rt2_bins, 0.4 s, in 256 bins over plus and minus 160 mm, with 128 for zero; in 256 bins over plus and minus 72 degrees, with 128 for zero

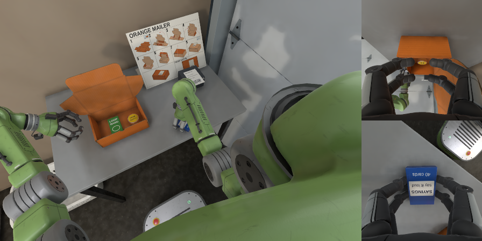R 453 -240 816, -1 0 -100, -55 83 0, 53, tips 18 -34 147, 18 34 147, -18 34 146, -18 -34 147. L 591 192 922, -1 -64 -77, 100 -1 0, 26, tips 18 21 131, 18 -21 130, -18 -21 130, -18 21 130. Base. Camera 93 -31 1549, 45 -24 -86, -47 -88 0

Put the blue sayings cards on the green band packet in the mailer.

0 128 128 160 128 128 128 179 128 128 128 128 128 128 128 128 128 128 128 128 128 128 128 128 128 128 201 128 128 128 128 128 128 128 128 128 128 128 128 128 128 128
